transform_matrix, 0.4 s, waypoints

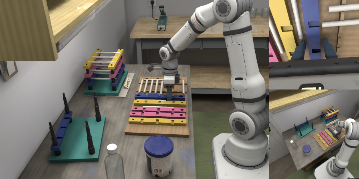R 355 -280 29, 0 0 -100, 1 -100 0, 41. Base. Camera 307 855 706, 16 -86 -49, -99 -15 -6
matrix: 1.000 0.005 0.002 0.355 0.005 -1.000 0.002 -0.280 0.002 -0.002 -1.000 0.029; gripper: 0.041
base: 0.000 0.000 0.000

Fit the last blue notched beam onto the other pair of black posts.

gripper: 0.001
